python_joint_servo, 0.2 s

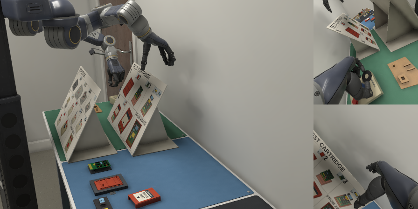R joints -28 96 76 124 -65 -101 -91, 392 -330 322, 0 0 -100, 100 0 0, 96, tips 15 -12 123, 21 106 124, 4 106 125, -13 107 122, -28 104 102. L joints 41 84 -115 68 136 -62 -87, 476 166 106, -11 1 -99, 12 99 -1, 19, tips 17 -23 106, 17 -70 108, 6 -44 66, -10 -42 59, -22 -41 53. Torso joints 648. Base. Camera -440 -1483 666, 55 76 -34, 80 -59 -4
right.servo_j([-0.485, 1.676, 1.331, 2.164, -1.140, -1.761, -1.597])
right.gripper.move(0.096)
right.move_thumb(0.015, -0.012, 0.123)
right.move_index(0.021, 0.106, 0.124)
right.move_middle(0.004, 0.106, 0.125)
right.move_ring(-0.013, 0.107, 0.122)
right.move_little(-0.028, 0.104, 0.102)
left.servo_j([0.713, 1.463, -2.010, 1.195, 2.371, -1.080, -1.513])
left.gripper.move(0.019)
left.move_thumb(0.017, -0.023, 0.106)
left.move_index(0.017, -0.070, 0.108)
left.move_middle(0.006, -0.044, 0.066)
left.move_ring(-0.010, -0.042, 0.059)
left.move_little(-0.022, -0.041, 0.053)
torso.move(0.648)
base.move(0.000, 0.000, 0.000)

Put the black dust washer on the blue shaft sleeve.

right.servo_j([-0.485, 1.675, 1.333, 2.165, -1.139, -1.761, -1.598])
left.servo_j([0.607, 1.441, -1.989, 0.998, 2.421, -1.155, -1.497])
left.gripper.move(0.015)
left.move_thumb(0.017, -0.024, 0.105)
left.move_index(0.017, -0.066, 0.106)
left.move_middle(0.006, -0.044, 0.065)
left.move_ring(-0.010, -0.041, 0.059)
left.move_little(-0.021, -0.041, 0.053)
